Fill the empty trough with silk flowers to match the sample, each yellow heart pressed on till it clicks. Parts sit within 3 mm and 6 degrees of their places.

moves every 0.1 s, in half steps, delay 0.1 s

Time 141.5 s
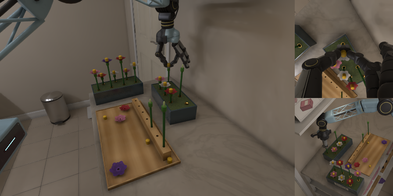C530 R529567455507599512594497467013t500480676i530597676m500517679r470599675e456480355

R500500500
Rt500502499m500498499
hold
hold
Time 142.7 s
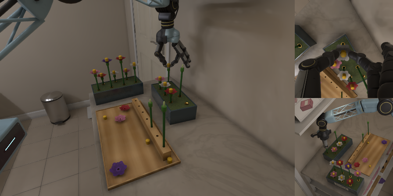C530 R529567455507599512594497467022t500476675i530608670m500521677r470609669e456480355

R500474500t500503499i500515489m500494498r500514489e502496492
R498470491t500513495i500505496m500479492r500505496e496488493
R494478486t500526488m500462480
R496490486t500499502i500505495m500505503r500507494
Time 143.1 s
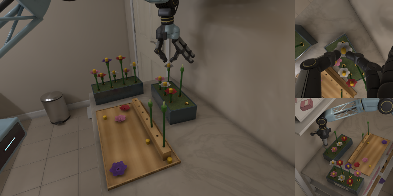C530 R528562454507599512594497467000t500486672i530617664m500504671r470615665e455477353

R498496491t500496504i500508493m500511507
Rt500497504m500507507
R500500500t500501502r500504496
Rt500504501m500496501
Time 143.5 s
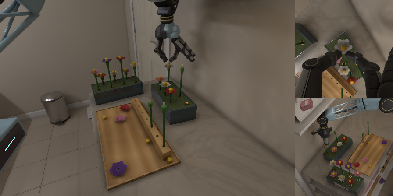C530 R528562453507599512594497467007t500483676i530622660m500513678r470623658e455476352

Rt500505500m500494500
Rt500506500m500494500
R501502502t500506500
R506504508t500512495i500501499m500482491r500503498
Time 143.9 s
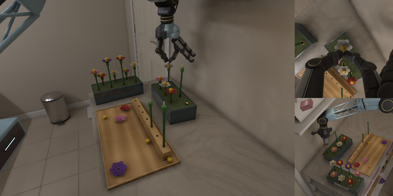C530 R528562453507599512594497467000t500488676i530622659m500508679r470621661e455477353

R507508510t500514494i500494505m500479489r500496503
R506510508t500507497i500489509m500490495r500490508
R501512504t500502499i500489508m500496498r500492506
R499512502i500496503r500492506
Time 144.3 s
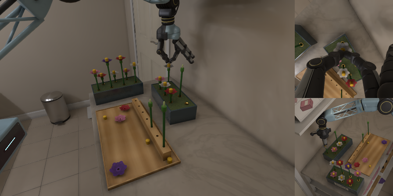C530 R529564455507599512594497467000t500489676i530611668m500508679r470614666e456479355

R500516500i500503498r500499500
R501526498t500504498i500508494m500491497r500506496
R500538500i500508494r500509493
R500550500t500504498i500506495r500509493
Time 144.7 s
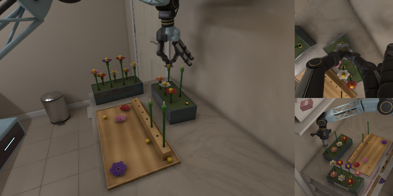C530 R529566455508599513594497467000t500490675i530613667m500508678r470611668e456479355

R502556501t500504499m500490497r500507494
R502560501t500505499i500504497m500489497
R500560500
R500560500
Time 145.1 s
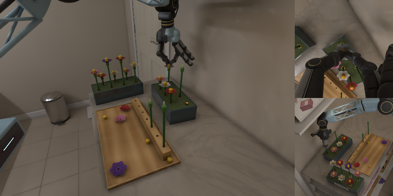C530 R529566455509599514594496467000t500490674i530617664m500509677r470613667e456479355

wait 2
R500558500
R500544500
R498528499
R498516499
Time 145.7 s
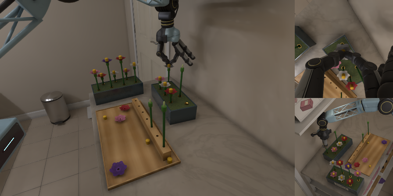C530 R529566455508599513594497467000t500490674i530619662m500509678r470613667e456479355

R498508499
R500504500
R500500500i500501499r500507495
R499496498
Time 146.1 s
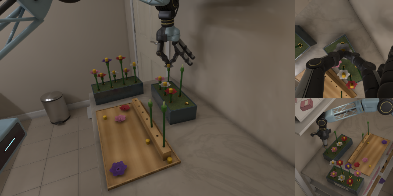C530 R529565455508599512594497467000t500489676i530619662m500508679r470613667e456479355

R499490498r500505496
R500486500t500501499i500504497m500497497r500505496
R500486500t500492500i500505496m500508499r500505496
Rt500487500i500505496m500515499r500505496
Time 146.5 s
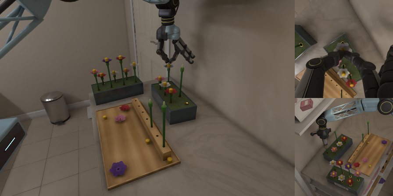C530 R529563455507599512594497467000t500488676i530619662m500508678r470618663e455479355

Rt500487500i500505496m500515500r500505495
R500500500r500504496
Rr500504496
R500498500i500502498r500503497
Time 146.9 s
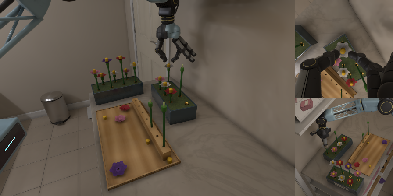C530 R529562455507599512594497467024t500475676i530623658m500523678r470620661e455479355

R500484494502500501500
R501472484504498499500
R504476457507496496500r500503497
R505490431512494495500r500503497e497438414
